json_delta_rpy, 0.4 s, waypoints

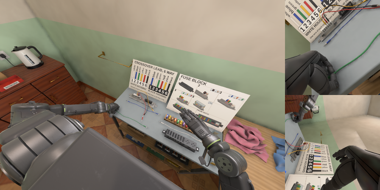R 418 -64 243, 73 27 -63, 11 86 49, 81, tips 13 -10 103, 18 89 104, 3 90 105, -11 90 102, -24 88 86. L 371 428 -3, 0 0 -100, -100 1 0, 0, tips 15 -31 90, 16 -45 91, 5 -37 60, -8 -34 53, -18 -33 48. Base. Head 29 50. Camera 119 39 700, 56 31 -77, 48 -88 0

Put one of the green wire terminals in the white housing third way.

{"right": {"position": {"x": -0.1, "y": 0.1, "z": 0.0}, "thumb": {"thumb_x": -0.1, "thumb_y": 0.0, "thumb_z": 0.0}, "index": {"index_x": 0.0, "index_y": -0.1, "index_z": 0.0}}, "left": {"position": {"x": 0.2, "y": -0.5, "z": 11.5}, "thumb": {"thumb_x": 0.0, "thumb_y": -5.1, "thumb_z": -2.0}, "index": {"index_x": 0.9, "index_y": 6.0, "index_z": -2.8}, "middle": {"middle_x": 0.0, "middle_y": 0.0, "middle_z": -2.4}, "ring": {"ring_x": 0.0, "ring_y": -0.1, "ring_z": -1.6}, "little": {"little_x": 0.0, "little_y": 0.0, "little_z": -1.6}}, "base": {"forward": 0.0, "left": -0.1, "turn_left": 0.0}, "head": {"pan": -0.1, "tilt": 0.0}}
